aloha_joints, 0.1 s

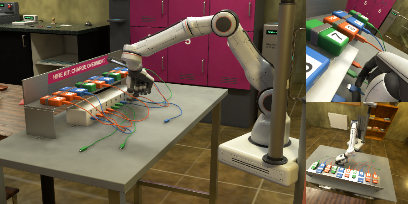R joints -30 28 87 -64 79 95, 683 202 850, 16 7 -99, 41 -91 0, 2, tips 24 50 154, 27 82 157, 9 64 89, -14 60 80, -31 59 72. Torso joints 360. Base. Camera -797 1453 1401, 70 -66 -28, -68 -73 0
[-0.529, 0.488, 1.524, -1.125, 1.370, 1.662, 0.01, 0.024, 0.050, 0.154, 0.027, 0.082, 0.157, 0.009, 0.064, 0.089, -0.014, 0.060, 0.080, -0.031, 0.059, 0.072, 0.360, 0.000, 0.000, 0.000]

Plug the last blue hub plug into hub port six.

[-0.525, 0.498, 1.515, -1.122, 1.360, 1.671, 0.00, 0.029, 0.075, 0.140, 0.031, 0.058, 0.141, 0.009, 0.064, 0.089, -0.014, 0.060, 0.079, -0.030, 0.059, 0.073, 0.360, 0.000, 0.000, 0.000]
